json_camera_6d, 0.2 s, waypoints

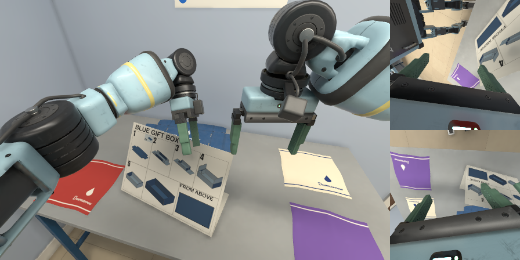R 139 35 364, 0 82 58, -100 0 0, 110. L -8 41 472, 16 99 4, 19 -8 98, 110. Base. Head 0 35. Camera 657, 0 -82 -57
{"right": {"position": [0.139, 0.035, 0.364], "rotation": [-0.002, 0.575, -0.818, -1.000, -0.002, 0.000], "gripper": 0.110}, "left": {"position": [-0.008, 0.041, 0.472], "rotation": [-0.968, 0.152, 0.199, 0.190, -0.075, 0.979], "gripper": 0.110}, "base": [0.000, 0.000, 0.000], "head": [0.002, 0.611]}

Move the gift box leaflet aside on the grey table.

{"right": {"position": [0.140, 0.035, 0.364], "rotation": [-0.002, 0.575, -0.818, -1.000, -0.002, 0.001], "gripper": 0.110}, "left": {"position": [-0.008, 0.041, 0.472], "rotation": [-0.968, 0.152, 0.198, 0.188, -0.076, 0.979], "gripper": 0.110}, "base": [0.001, 0.002, -0.002], "head": [0.003, 0.611]}
